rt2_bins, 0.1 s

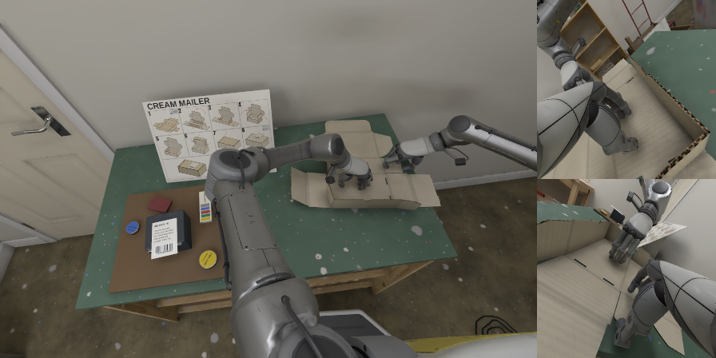R 659 -183 13, 2 22 -98, 9 97 22, 35, tips 14 14 123, 17 82 123, 6 47 80, -11 43 71. L 599 -14 19, 5 -1 -100, 8 100 0, 45, tips 13 -19 134, 25 -79 135, 6 -81 135, -11 -82 131. Base. Camera 133 251 823, 54 3 -84, -4 -100 -6

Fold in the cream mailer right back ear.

0 128 128 131 128 128 128 206 128 129 128 128 128 128 128 128 128 128 128 128 128 128 128 128 128 128 147 128 128 128 128 128 128 128 128 128 128 128 128 128 128 128
